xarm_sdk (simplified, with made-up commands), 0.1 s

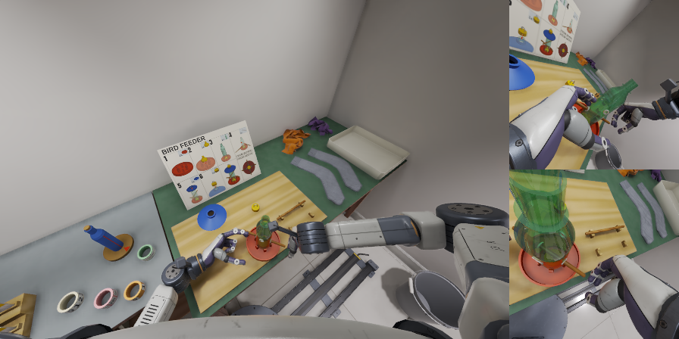R 332 -135 83, -31 16 -94, 89 -31 -34, 19, tips 15 30 124, 23 65 125, 6 64 125, -10 40 65, -22 39 58. L 336 37 113, -8 -99 -10, -100 8 1, 78, tips 16 0 125, 24 -93 125, 7 -93 125, -10 -40 66, -22 -39 59. Base. Head -1 47. Camera 130 -1 731, 68 -1 -73, -1 -100 0
right.set_servo_cartesian([332.2, -135.3, 83.2, -159.8, -2.6, 69.6])
right.set_gripper_position(170)
right.move_thumb(15.3, 30.2, 123.6)
right.move_index(23.4, 64.5, 124.8)
right.move_middle(6.0, 64.2, 124.7)
right.move_ring(-9.7, 40.5, 65.1)
right.move_little(-21.6, 39.2, 58.5)
left.set_servo_cartesian([336.0, 36.6, 112.5, 175.7, -84.4, -90.5])
left.set_gripper_position(694)
left.move_thumb(15.7, 0.3, 124.8)
left.move_index(23.5, -92.9, 125.4)
left.move_middle(6.6, -93.2, 125.2)
left.move_ring(-9.8, -39.8, 66.4)
left.move_little(-21.6, -38.7, 59.4)
base.move(0.0, 0.0, 0.0)
head.move(-0.6, 46.9)

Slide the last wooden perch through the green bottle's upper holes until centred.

right.set_servo_cartesian([343.6, -148.7, 97.2, -161.0, -2.7, 73.1])
right.set_gripper_position(145)
right.move_thumb(15.3, 31.0, 123.5)
right.move_index(23.4, 64.4, 124.8)
right.move_middle(6.0, 64.0, 124.7)
right.move_little(-20.5, 39.2, 58.7)
left.set_servo_cartesian([335.9, 36.5, 112.6, 175.8, -84.4, -90.5])
left.set_gripper_position(696)
left.move_thumb(15.6, 0.2, 124.8)
left.move_index(24.0, -92.3, 125.4)
left.move_middle(6.5, -92.7, 125.3)
left.move_ring(-9.8, -39.7, 66.1)
left.move_little(-21.0, -38.7, 58.9)
base.move(0.1, 0.0, 0.0)
head.move(-0.5, 47.0)
